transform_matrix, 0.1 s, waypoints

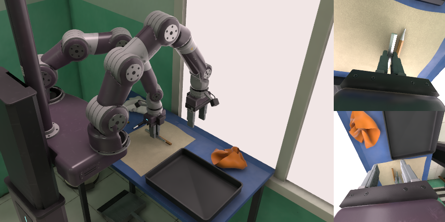R 451 -238 215, -1 0 -100, -100 -1 1, 60. L 425 -26 40, 0 0 -100, 100 2 0, 14. Base. Camera -444 -913 1041, 60 56 -58, 69 -72 1
right matrix: 0.008 -1.000 -0.007 0.451 -1.000 -0.008 0.002 -0.238 -0.002 0.007 -1.000 0.215; gripper: 0.060
left matrix: -0.016 1.000 -0.001 0.425 1.000 0.016 0.003 -0.026 0.003 -0.001 -1.000 0.040; gripper: 0.014
base: 0.000 0.000 0.000

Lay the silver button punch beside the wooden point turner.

right matrix: -0.004 -1.000 -0.004 0.450 -1.000 0.004 -0.001 -0.238 0.001 0.004 -1.000 0.216
left matrix: -0.027 1.000 0.004 0.425 1.000 0.027 -0.002 -0.026 -0.002 0.004 -1.000 0.035; gripper: 0.000
